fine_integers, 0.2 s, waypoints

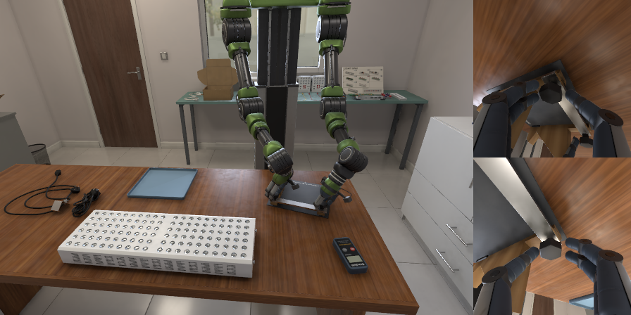R 498 -68 57, -22 -22 -95, 71 -70 0, 40, tips 0 -29 146, 12 29 146, -12 28 146. L 574 118 55, -34 -6 -94, 56 -81 -15, 40, tips 0 29 145, 12 -28 147, -12 -28 147. Base. Camera 1424 -205 704, -89 -2 -45, -1 100 -3
49814,-6834,5683,27598,11493,-4349,4006,0,-2908,14594,1151,2851,14615,-1152,2764,14623,57354,11760,5508,-28949,-9392,5329,4015,0,2931,14544,1151,-2819,14666,-1151,-2770,14704,0,0,0

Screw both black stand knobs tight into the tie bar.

49811,-6807,5732,27612,11458,-4347,3454,0,-2408,14494,1152,2551,14615,-1151,2464,14623,57247,11755,5427,-28963,-9347,5374,3443,0,2531,14545,1151,-2419,14666,-1151,-2270,14704,3,7,7
